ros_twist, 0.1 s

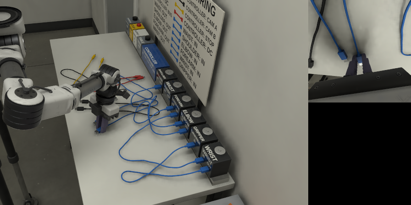R 508 -150 814, -17 -9 -98, 46 -89 0, 15. Base. Camera 364 -1055 1696, 28 72 -64, 95 -31 6

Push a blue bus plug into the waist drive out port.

twist: {linear: {x: 0.013, y: 0.006, z: 0.075}, angular: {x: 0.00, y: 0.00, z: 0.00}}
gripper: {position: 0.000}
cmd_vel: {linear: {x: 0.000, y: 0.000}, angular: {z: 0.00}}
